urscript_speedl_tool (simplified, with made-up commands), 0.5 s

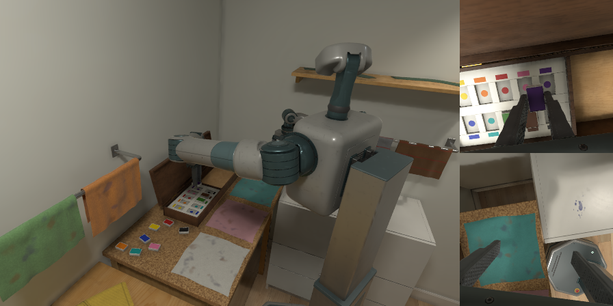R 337 696 1354, 0 100 0, 75 0 -66, 128. L -147 802 1246, 1 100 -1, 40 0 92, 29. Base. Camera 910, 2 44 90, 100 -4 0

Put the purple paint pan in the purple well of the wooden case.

right: speedl(in_tool([0.000, 0.000, 0.000, 0.00, 0.00, 0.00]), a=5)
right: rq_move(0)
left: speedl(in_tool([0.005, 0.023, 0.052, 0.00, 0.01, 0.00]), a=5)
left: rq_move(202)
set_base([0.000, 0.000, 0.000])
